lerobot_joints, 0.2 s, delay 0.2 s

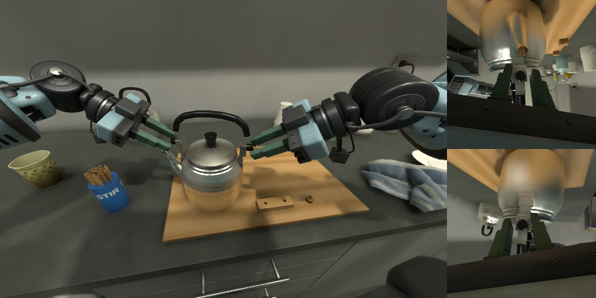R joints 153 71 -106 133 -74 44 170, 426 -166 165, 47 66 -59, -88 38 -28, 29. L joints 130 33 -94 84 -30 64 102, 510 25 164, -19 -80 -57, 89 -38 25, 29. Torso joints 443. Base. Head -15 34. Camera 179 -23 347, 80 -21 -56, -26 -97 0
{"right_j1.pos": 152.7, "right_j2.pos": 70.9, "right_j3.pos": -105.9, "right_j4.pos": 132.9, "right_j5.pos": -73.8, "right_j6.pos": 44.2, "right_j7.pos": 170.3, "right_grip.pos": 26, "left_j1.pos": 129.8, "left_j2.pos": 33.3, "left_j3.pos": -94.0, "left_j4.pos": 83.9, "left_j5.pos": -30.1, "left_j6.pos": 64.4, "left_j7.pos": 101.9, "left_grip.pos": 26, "t1.pos": 443.0, "forward.pos": 0.0, "left.pos": 0.0, "turn_left.pos": 0.0, "pan.pos": -15.0, "tilt.pos": 34.2}

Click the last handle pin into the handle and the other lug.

{"right_j1.pos": 151.1, "right_j2.pos": 78.2, "right_j3.pos": -96.4, "right_j4.pos": 130.8, "right_j5.pos": -64.5, "right_j6.pos": 54.2, "right_j7.pos": 162.4, "right_grip.pos": 54, "left_j1.pos": 131.2, "left_j2.pos": 34.6, "left_j3.pos": -92.6, "left_j4.pos": 76.7, "left_j5.pos": -28.5, "left_j6.pos": 73.1, "left_j7.pos": 99.8, "left_grip.pos": 54, "t1.pos": 444.2, "forward.pos": 0.0, "left.pos": 0.0, "turn_left.pos": 0.0, "pan.pos": -15.0, "tilt.pos": 34.0}
